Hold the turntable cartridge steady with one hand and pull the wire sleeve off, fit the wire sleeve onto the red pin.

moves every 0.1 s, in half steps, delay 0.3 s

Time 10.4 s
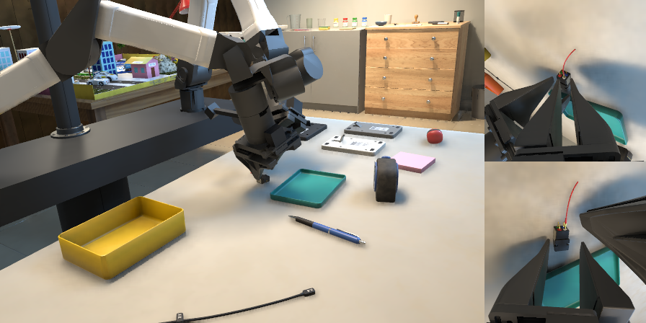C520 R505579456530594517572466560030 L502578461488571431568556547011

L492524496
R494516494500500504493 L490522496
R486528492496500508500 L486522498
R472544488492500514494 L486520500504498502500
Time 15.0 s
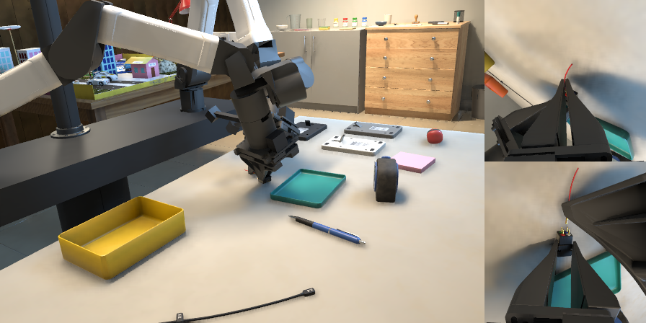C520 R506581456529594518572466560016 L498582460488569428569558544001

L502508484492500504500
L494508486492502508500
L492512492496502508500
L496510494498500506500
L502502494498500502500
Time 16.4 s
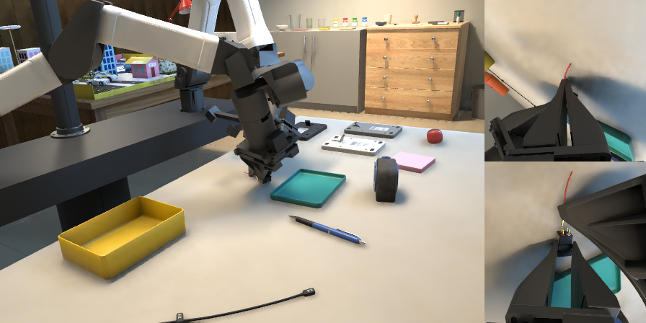C520 R506581456529594519572466560016 L498583459487567427568559543001

L502498500500500498500
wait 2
R466540494494498514500 L512500494504500498500
R458542503496498518500 L522500486506500496500
R444546513498494524500 L536492471502500492500
R430552523500492530500 L551482457496502486500
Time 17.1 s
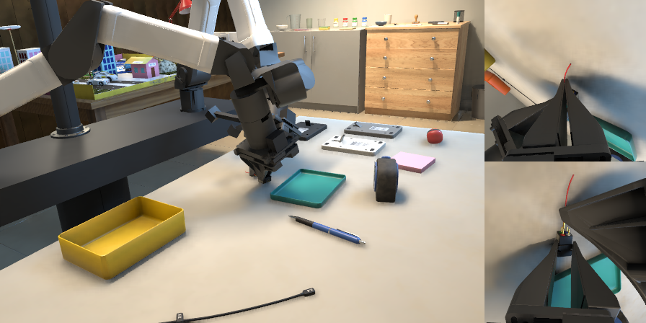C520 R506581456529594519572466560016 L498582459488567426569559542001

R412560533503490538500 L571468439488502478500
R500500500500500500500 L500500500500500500500
hold
hold
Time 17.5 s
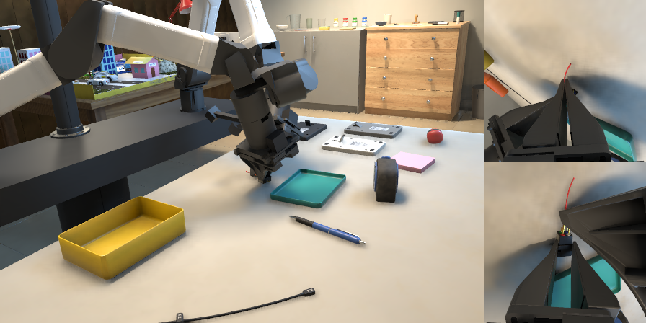C520 R505581457529594519572465561016 L499582458486569429568559543001

hold
hold
R494506504500498502500 L498498504500498500500
R468528510500496514500 L518488490494498492500
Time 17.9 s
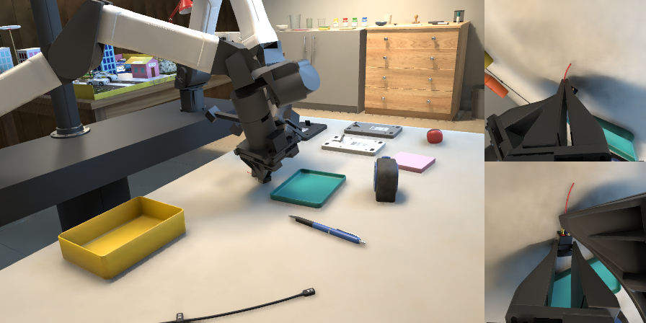C520 R506581456529594519572465560016 L499582457486568428569559543001

R442552519500492526500 L536476473486496482500
R430558523500492530500 L544472467484496478500
R428558523 L546470465
R442554513498494526500 L530478476488496484500
R458548499496498520500 L514488488494498492500
R472544484492500514500 L496496502500500500500
R482542474488502510500 L482502512504500506500
R480540478490502510500 L486500510502500504500
R476538486492500512500 L492496506500498502500
R474536490 L496496504
L496496504500498500500
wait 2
R474538488 L496496504500498500510
L496496504498498500507
hold
L498494504
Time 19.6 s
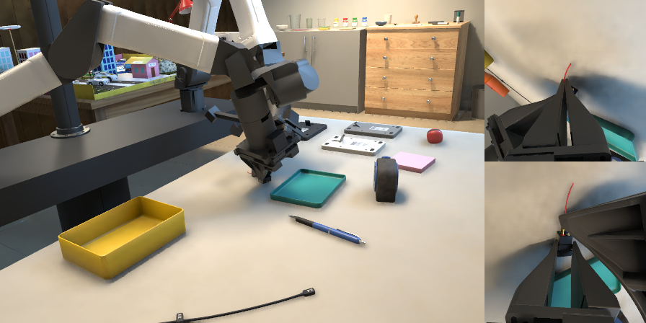C520 R506581456529594519572466560016 L499582457486568428569559542001

L502476510498502498500
R476536490 L504456522500504500500
R484520494496500506500 L507434538500506502500
R494504498498500502520 L509418554502508504525
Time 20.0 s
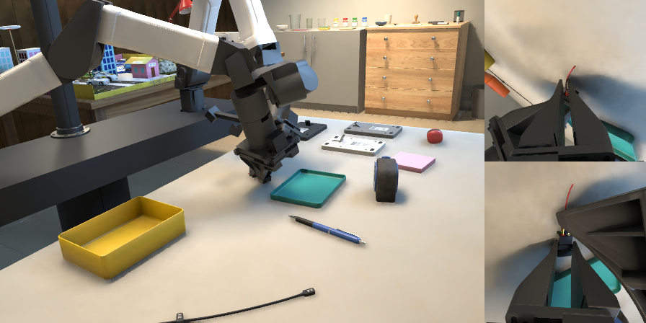C520 R506581456529594519572466560016 L499582458486568428568559542005

R498498500500500500500 L511406564
R500496502 L511400566
R502494502500500498500 L513402562498506502500
R502488500 L515408556
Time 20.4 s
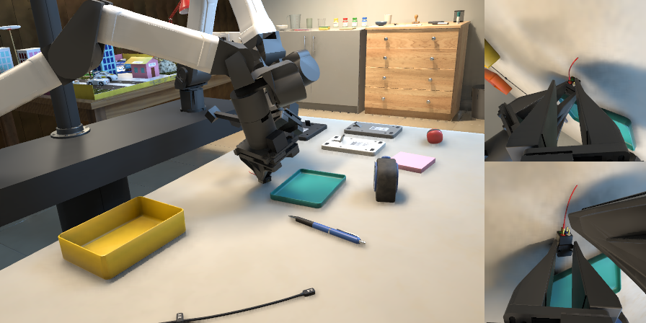C520 R506581456529594519572466560030 L500576462486568428569559543030

R502464496494504492500 L519424540494502498500
R500434490488508484500 L522440524494500496500
R488404486482512480500 L516458512494500496500
R482374486478514474500 L510470504
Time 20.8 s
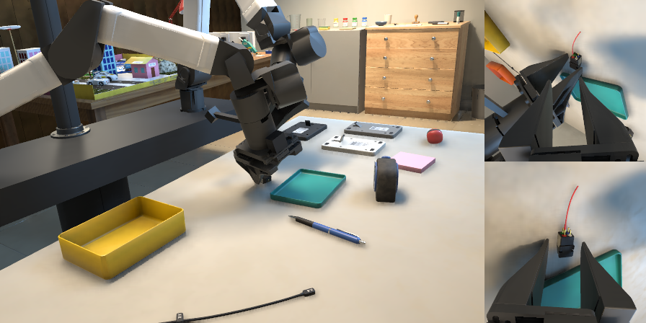C520 R506581456529594519572466560036 L504564469486568428569559542030

R478356498478514470500
R478358510482512468500
R474386518
R474424520490504484500
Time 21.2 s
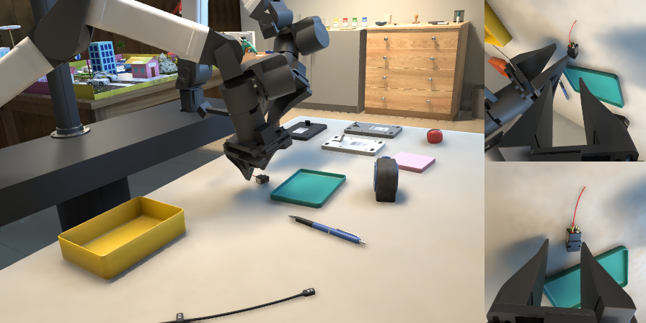C520 R501576454530595512574469560036 L506561472487568428569559543030

R480458516
hold
R494488504498502496500 L510478494
hold
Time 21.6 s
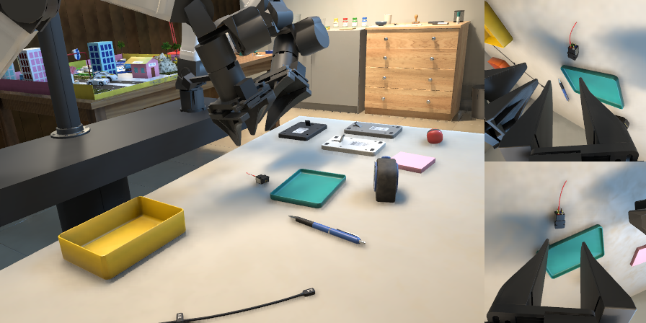C520 R497560456540591506572465560036 L505561472487568428568559543030

hold
hold
hold
hold
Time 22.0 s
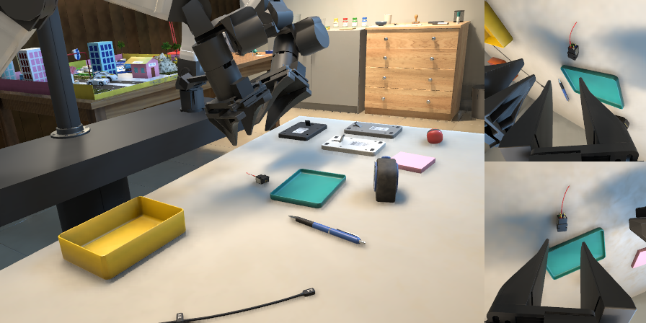C520 R496561457539592504572466561036 L505561472487568428568559543030

hold
hold
hold
hold
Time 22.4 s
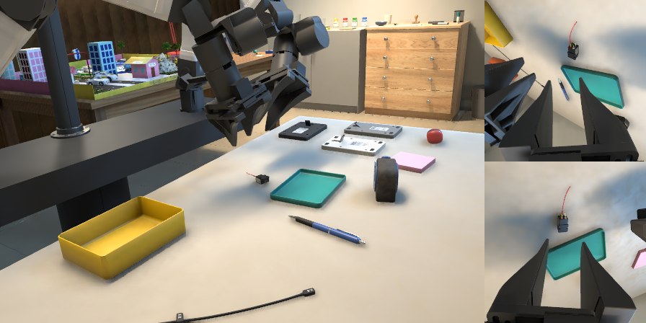C520 R496561457539592504572467561036 L505561472487568428568559543030

hold
hold
hold
hold
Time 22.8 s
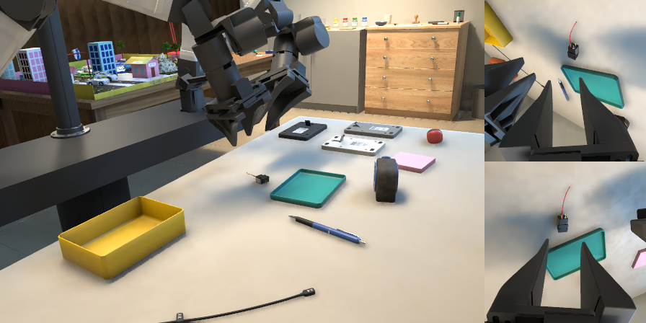C520 R496561457539592504572467561036 L505561472487568428568559543030

done
